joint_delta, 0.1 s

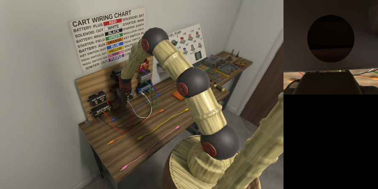R joints 14 47 12 88 0 22 -3, 710 -173 970, 20 -5 -98, -21 -98 1, 21. Torso joints 402. Camera 45 434 1833, 47 -59 -65, -78 -63 1

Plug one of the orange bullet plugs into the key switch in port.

R501490499506505508492500
